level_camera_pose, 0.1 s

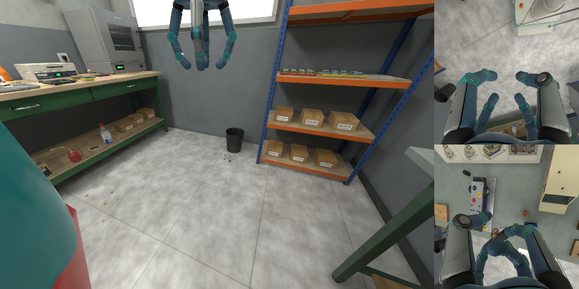R 567 49 -124, 33 93 18, -82 38 -44, 10, tips 0 -40 123, 4 0 118, 0 -17 79, -51 0 125. L -25 12 303, 0 100 0, -5 0 -100, 44, tips 0 29 123, 29 0 123, 0 -28 123, -29 0 123. Base. Head 42 32. Camera 251, 0 53 85, 100 0 0
R642512219533593518418538456010t500500500i500500500m500500500r500500500 L494503326500600500495500400044t500500500i500500500m500500500r500500500 B500500500 E500500

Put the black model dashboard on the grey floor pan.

R643515225534593516415537464010i485500489r521500498 Lm500499501r499500500 B501500500
